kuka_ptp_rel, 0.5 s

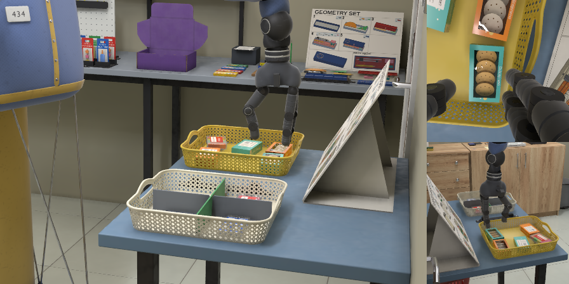R joints 97 -1 -99 73 -81 6 135, 827 215 96, 6 3 -100, 87 49 7, 56, tips 0 -61 176, 15 19 190, -15 17 190. Torso joints 675. Base. Camera 1756 -1226 532, -60 76 -26, 78 62 2

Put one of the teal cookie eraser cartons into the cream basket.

PTP_REL {A1 1.45, A2 -1.82, A3 -4.31, A4 -0.12, A5 3.88, A6 2.72, A7 2.45}
GRIP(55.2)
SET_torso({t1 -2.3})
